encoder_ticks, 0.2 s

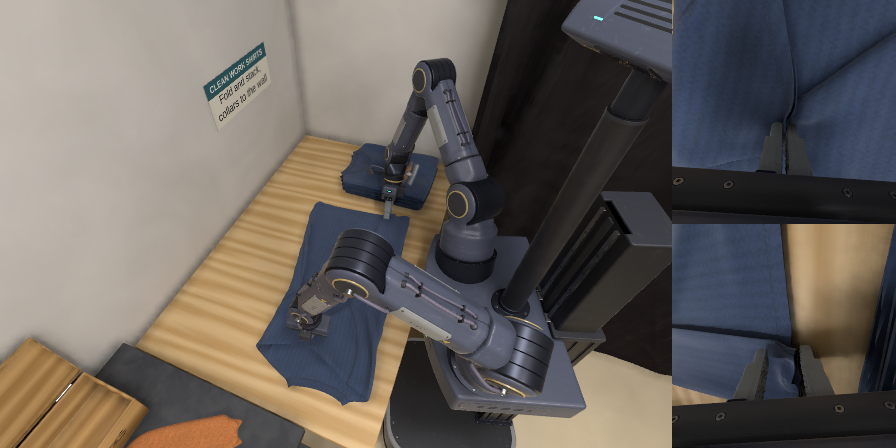R joints 58 36 -6 109 16 35 -62, 260 -443 24, 9 36 -93, -22 -90 -38, 32. L joints -22 63 -12 97 -6 19 -76, 487 36 19, 10 -14 -98, -99 12 -12, 3. Torso joints 580. Base. Camera 328 483 980, 9 -67 -74, -100 -9 -5
2704,2463,1982,3283,2226,2444,1341,32,1795,2762,1907,3146,1980,2264,1181,3,580,0,0,2048

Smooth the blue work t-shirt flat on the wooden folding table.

2702,2433,1975,3281,2218,2475,1346,32,1796,2763,1908,3146,1980,2263,1181,0,580,0,0,2048
